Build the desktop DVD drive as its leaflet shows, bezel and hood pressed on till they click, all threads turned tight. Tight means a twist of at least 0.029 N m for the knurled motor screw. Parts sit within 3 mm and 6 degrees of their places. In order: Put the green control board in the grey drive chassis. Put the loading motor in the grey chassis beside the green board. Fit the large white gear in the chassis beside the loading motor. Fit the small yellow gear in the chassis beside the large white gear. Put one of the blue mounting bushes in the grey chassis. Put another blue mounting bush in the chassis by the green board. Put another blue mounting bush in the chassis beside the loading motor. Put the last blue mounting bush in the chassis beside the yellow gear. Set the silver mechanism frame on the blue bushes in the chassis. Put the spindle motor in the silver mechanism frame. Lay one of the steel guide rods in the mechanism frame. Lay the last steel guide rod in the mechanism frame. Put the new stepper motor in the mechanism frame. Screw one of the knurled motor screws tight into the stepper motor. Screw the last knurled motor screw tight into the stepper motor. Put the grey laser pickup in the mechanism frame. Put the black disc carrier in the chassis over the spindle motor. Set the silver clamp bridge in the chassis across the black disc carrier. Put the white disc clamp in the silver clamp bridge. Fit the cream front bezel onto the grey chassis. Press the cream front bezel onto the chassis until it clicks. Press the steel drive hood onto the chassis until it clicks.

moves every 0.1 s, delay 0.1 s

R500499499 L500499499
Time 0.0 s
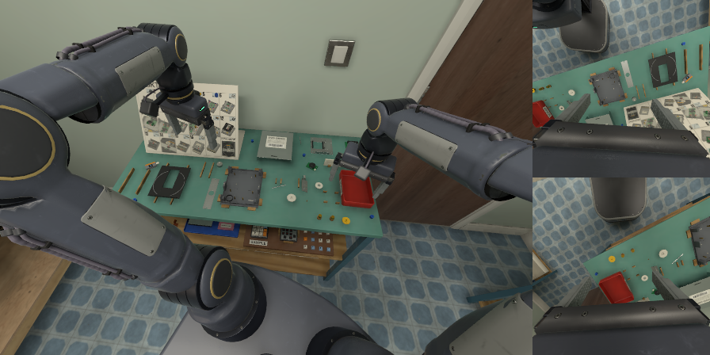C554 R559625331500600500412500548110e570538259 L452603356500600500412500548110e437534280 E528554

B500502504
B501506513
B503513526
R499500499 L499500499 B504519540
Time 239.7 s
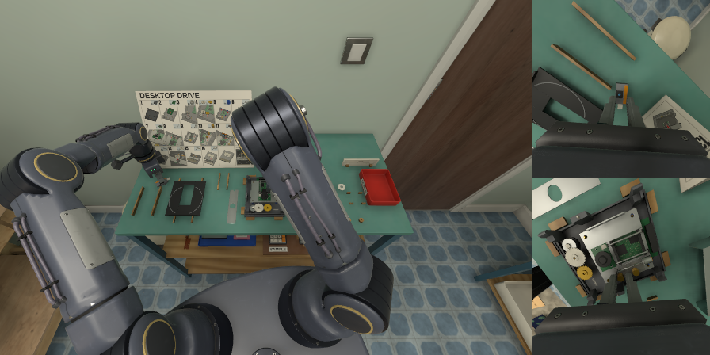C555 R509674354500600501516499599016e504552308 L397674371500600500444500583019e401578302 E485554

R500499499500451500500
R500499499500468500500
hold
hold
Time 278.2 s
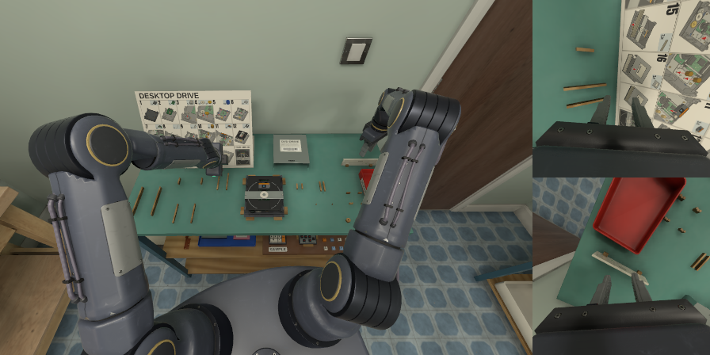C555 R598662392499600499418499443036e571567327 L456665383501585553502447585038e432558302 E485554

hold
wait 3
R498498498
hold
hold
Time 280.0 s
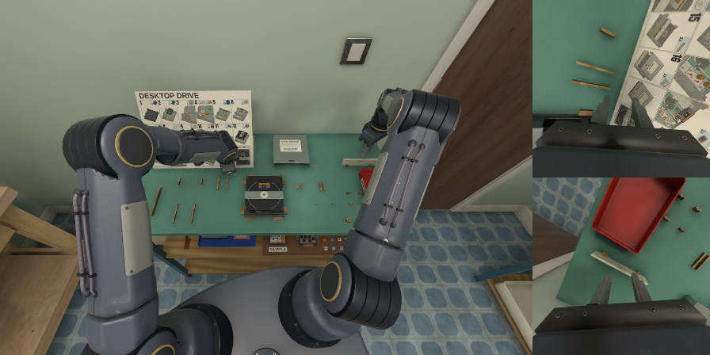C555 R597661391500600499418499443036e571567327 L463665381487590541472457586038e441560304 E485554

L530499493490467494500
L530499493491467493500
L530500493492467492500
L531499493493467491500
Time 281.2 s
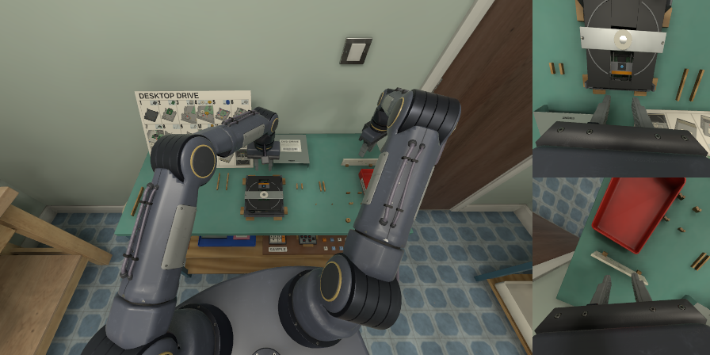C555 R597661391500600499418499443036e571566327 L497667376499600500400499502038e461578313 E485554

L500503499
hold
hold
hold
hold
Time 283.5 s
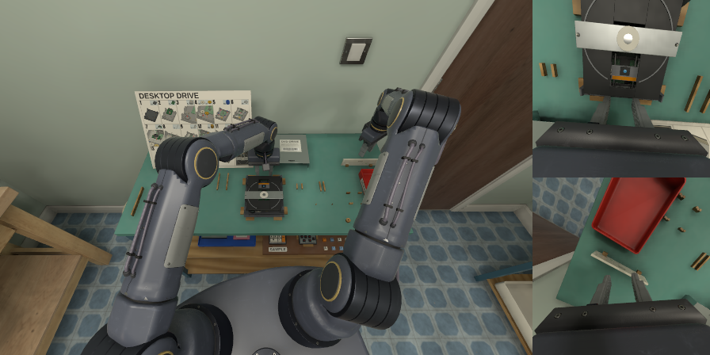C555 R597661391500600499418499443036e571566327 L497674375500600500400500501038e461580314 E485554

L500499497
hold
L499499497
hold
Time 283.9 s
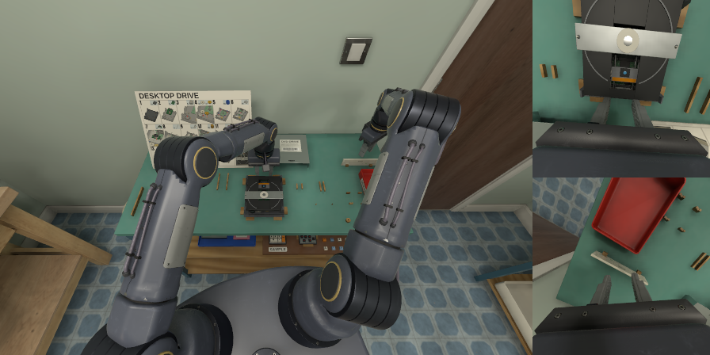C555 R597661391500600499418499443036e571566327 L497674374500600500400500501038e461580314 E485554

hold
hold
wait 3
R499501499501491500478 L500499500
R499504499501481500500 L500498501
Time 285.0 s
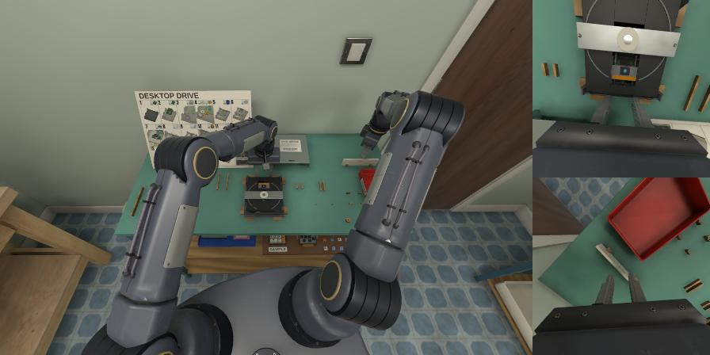C555 R597664391500600500447500415018e573567327 L497672375500600500400500501038e461579314 E485554

R499511498500464500500 L491485500500511504500
R499512498500476500500 L484488500500518506500
R499510499500488500500 L478492501502525509500
R499505499 L474495502503530510500
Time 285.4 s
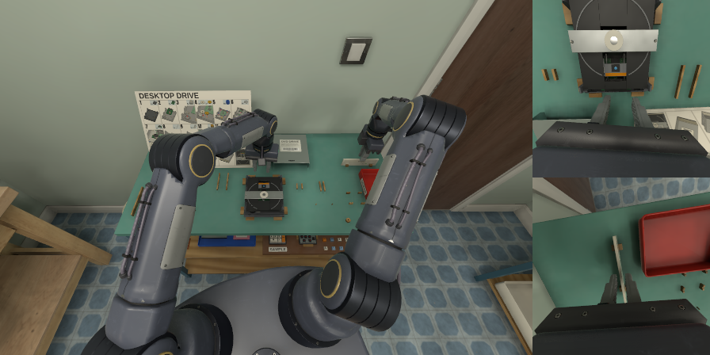C555 R597670391500600499498499400014e576571327 L493666375494600501402494520038e459575312 E485554

R499501499 L472496503504532511500
L470496503506534511500e487486495
L471496504508534510500
L473496504508534509500
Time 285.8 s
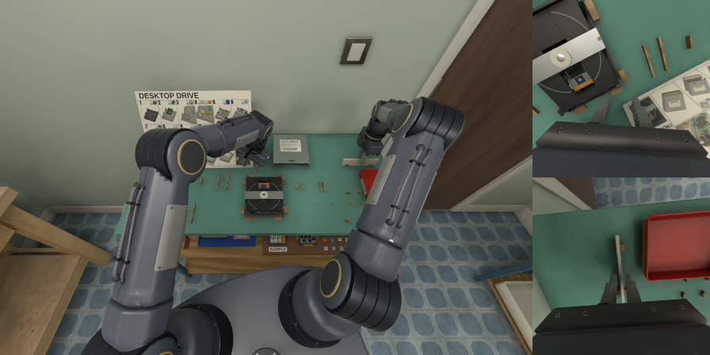C555 R597671391500600499499499400014e576571328 L483665377483598512420479556038e456571310 E485554

L474496505509533508500
L475496505510533507500
L475496505511534505500
L477495504511532504500
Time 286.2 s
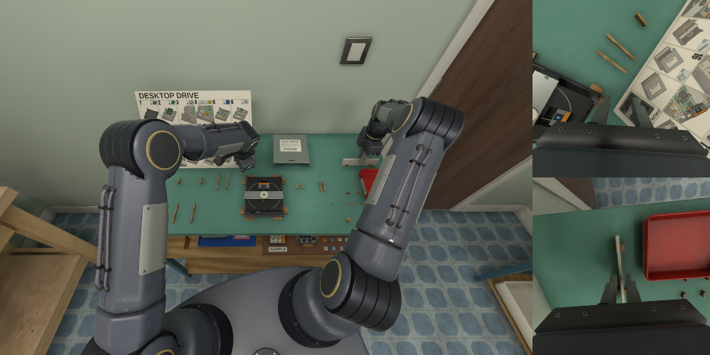C555 R597671391500600499499499400014e576571328 L471663380484592536463461584038e446561305 E485554

L479496503510529502500
L484497502508524501500
L489503502506516500500
L494507501504509500500
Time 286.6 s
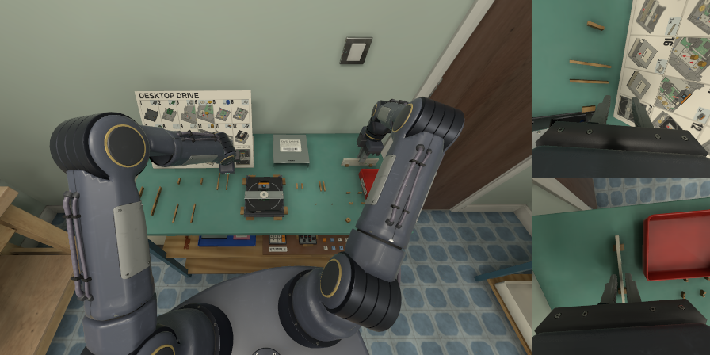C555 R597671391500600500499500400014e576571328 L464662382497587550495450586038e439557302 E485554

L498507499
L499503499
hold
L499500499
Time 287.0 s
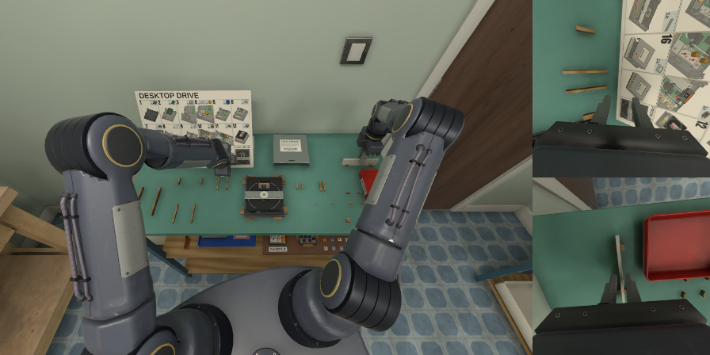C555 R597671391500600499499499400014e576571328 L463665382501585553502447585038e438558302 E485554

hold
hold
R500499499501500500486
hold
hold
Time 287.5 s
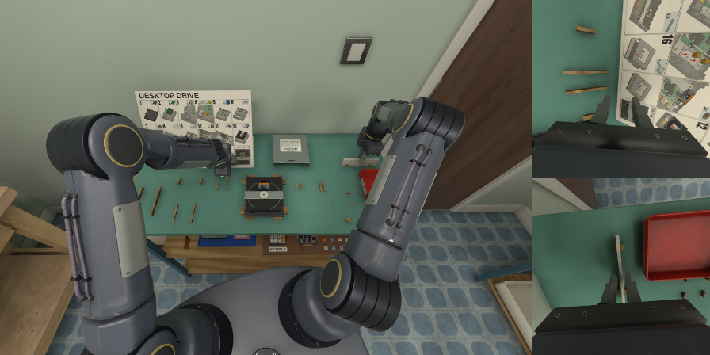C555 R597671391500600500499500400014e576571328 L463665382501585553502447585038e438558302 E485554

hold
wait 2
R499497499
R499491499
R499484498
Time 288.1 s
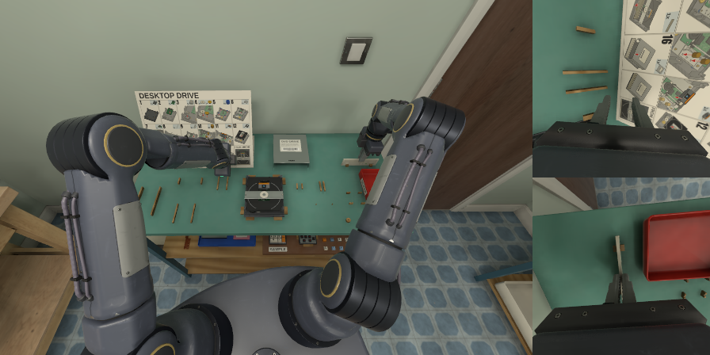C555 R597671391500600500499500400004e576571327 L463665382501585553502447585038e438558302 E485554

R499477498
R497473498
R492474495
R485477490
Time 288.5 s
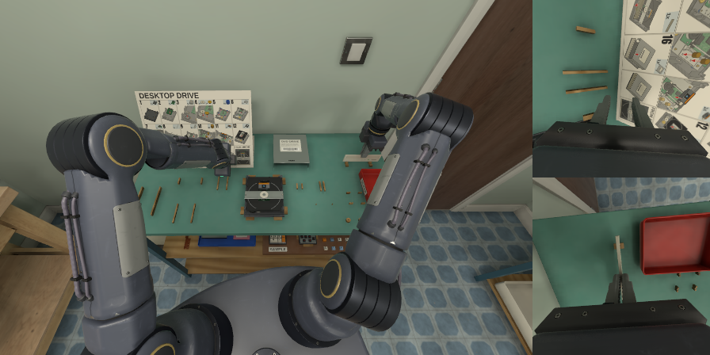C555 R596662391500600500499500400004e575565324 L463665382501585553502447585038e438558302 E485554

R476484484
R467490479
R459496474499500500500
R453497471
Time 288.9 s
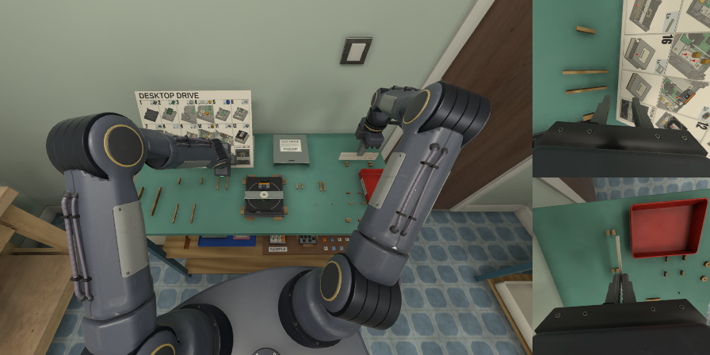C555 R587657386500600501499501400004e572558319 L463665382501585553502447585038e438558302 E485554

R450498469
R450499469
R449499468
R450499468
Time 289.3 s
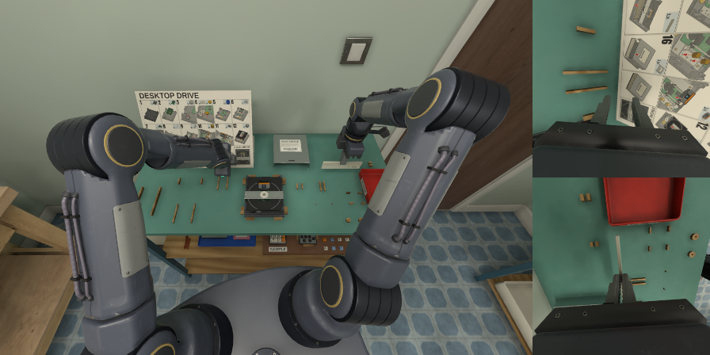C555 R565656373500600500499500400004e564547311 L463665382501585553502447585038e438558303 E485554

R450499468
R450499469
R449499469
R450499469
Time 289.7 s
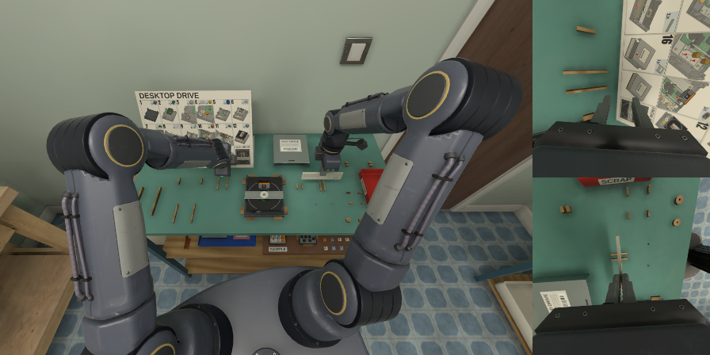C555 R545656360500600500499500400004e558542306 L463665382501585553502447585038e438558303 E485554

R449499468
R450499469
R451499469e477494496
R450500469
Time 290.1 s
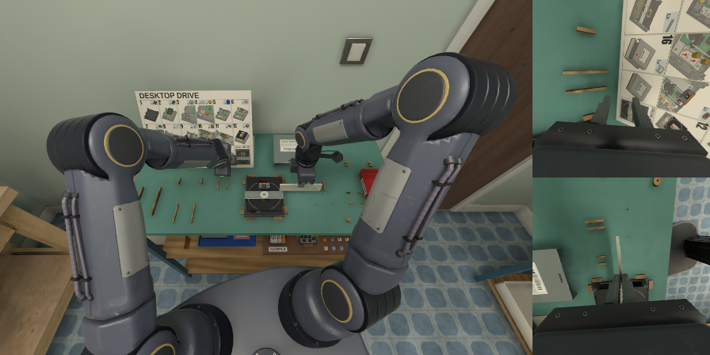C555 R526656350500600500499500400004e553540304 L463665382501585553502447585038e438558303 E485554

R450499469
R454499471
R461501475
R469505480
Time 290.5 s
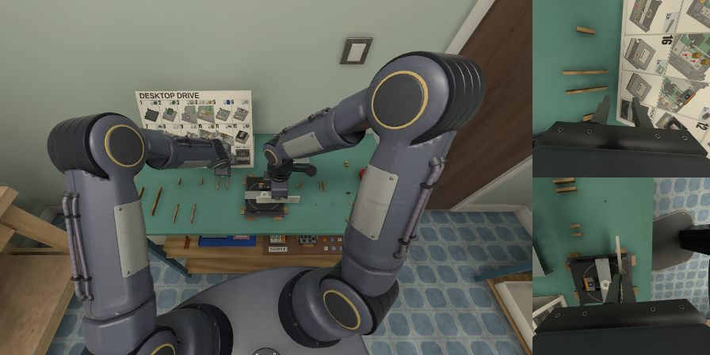C555 R506656338501600500499500400004e542538302 L463665382501585553502447585038e439558303 E485554

R481512488
R491518494
R498520498
R500518499
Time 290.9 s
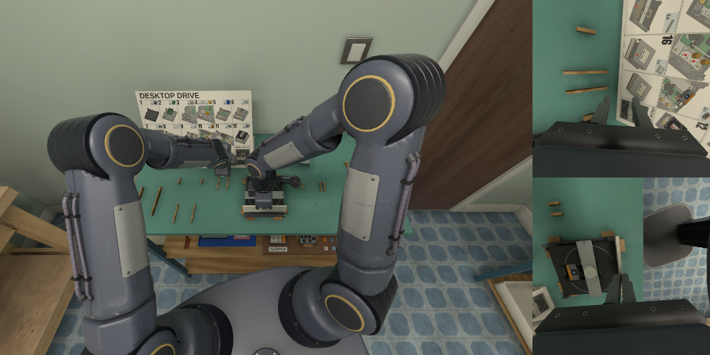C555 R497662332500600500499500400004e533540306 L463665382501585553502447585038e439558303 E485554

R500511499
R500505499
hold
hold
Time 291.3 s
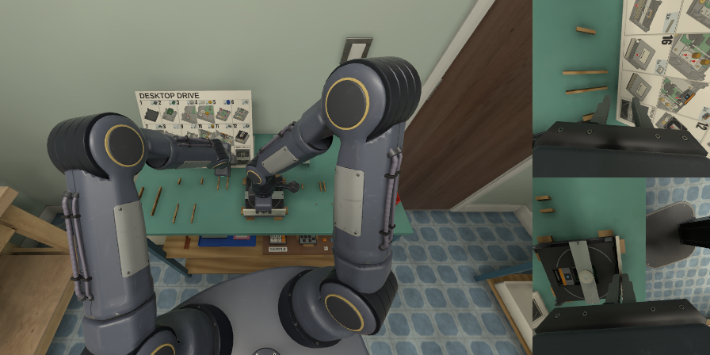C555 R497667332500600500499500400004e531542308 L463665382501585553502447585038e439558303 E485554

hold
hold
hold
R501500500
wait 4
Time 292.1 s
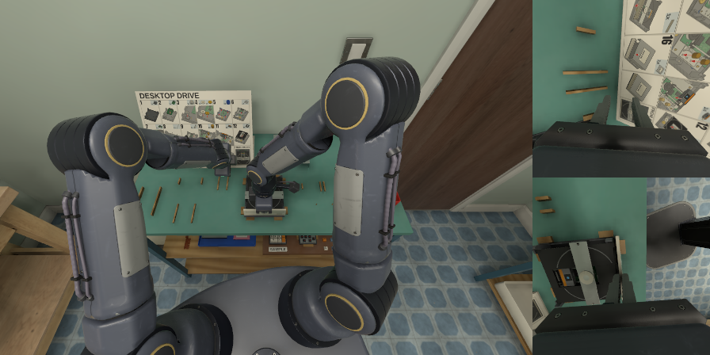C555 R497667333500600500499500400004e531542308 L463665382501585553502447585038e439558303 E485554

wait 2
R500500499500500503500
R500502499499500510500
R500503500499499515500
R501503501500499516500
R500504500501499511500
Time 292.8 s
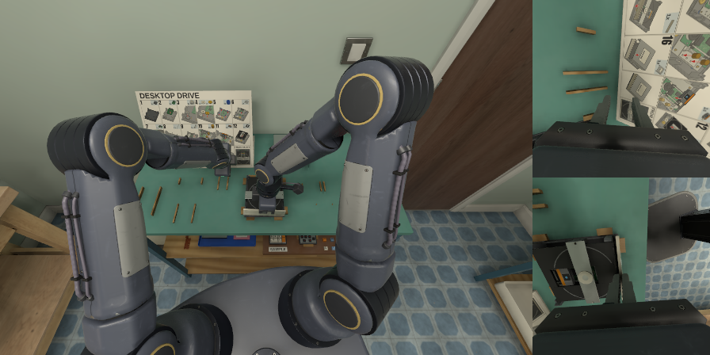C555 R497668333486599499500499400004e541543311 L463665382501585553502447585038e439558303 E485554

R500505499
R499505500500500501500
hold
R501502501
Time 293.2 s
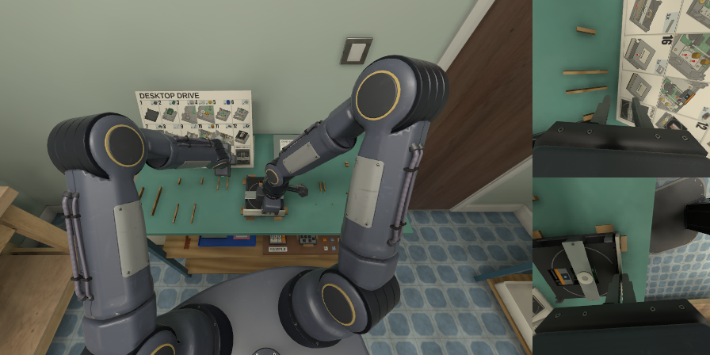C555 R497669333480598499500500400004e543544312 L463665382501585553502447585038e439558303 E485554

R500501501
R500502501
hold
R500503499
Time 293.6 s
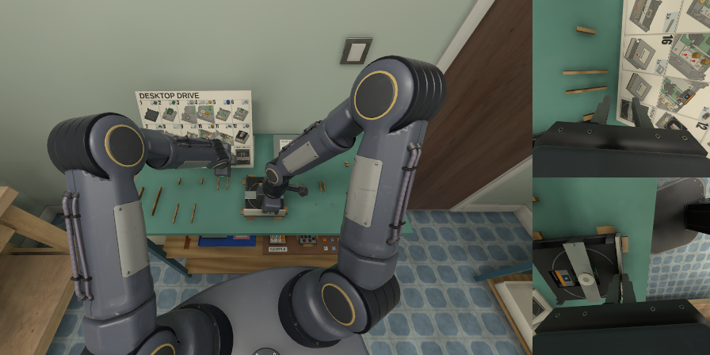C555 R497670334480598499500499400004e543545313 L463665382501585553502447585038e439558303 E485554

R500503498
hold
hold
hold
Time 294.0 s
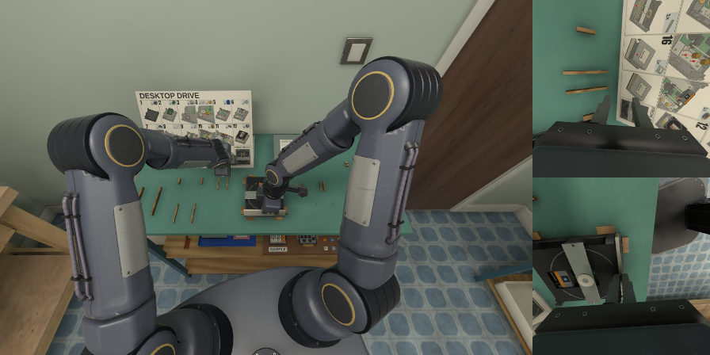C555 R497670334480598499500499400004e543545314 L463665382501585553502447585038e439558303 E485554

R500499499
hold
R500500499
hold
R500499499
hold
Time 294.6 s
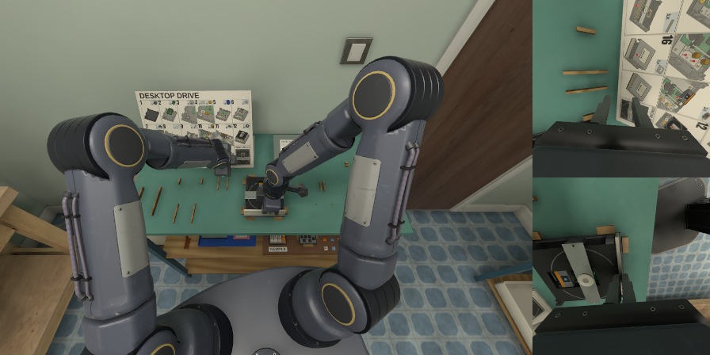C555 R497670334479598499500499400004e543545313 L463665382501585553502447585038e439558303 E485554

hold
hold
R500500499500500500510
R500500499500500500508
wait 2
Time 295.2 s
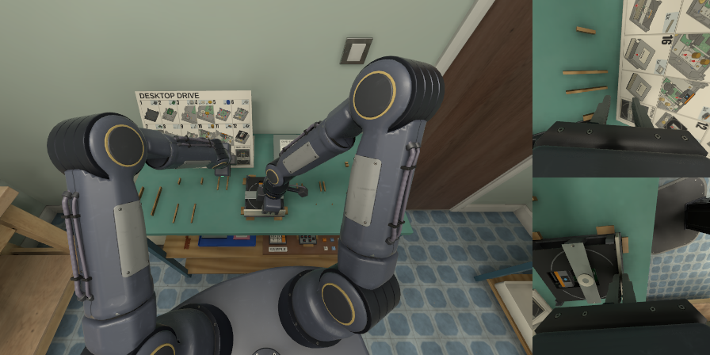C555 R497670334479598499500499400010e543545314 L463665382501585553502447585038e439558303 E485554

hold
hold
hold
R500496499
R500493498
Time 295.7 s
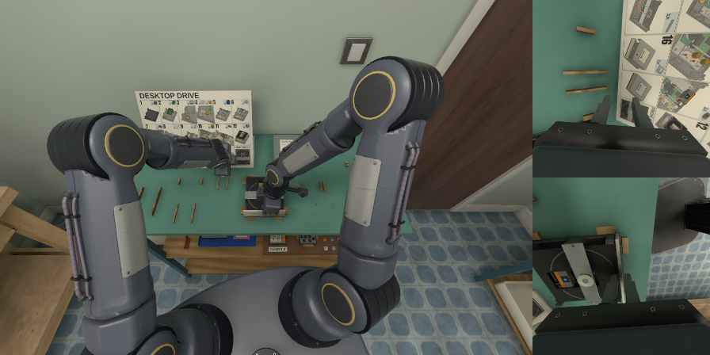C555 R497670334479598499500499400012e543545314 L463665382501585553502447585038e439558303 E485554

R500493495
R500496491
R499500491
R499504494
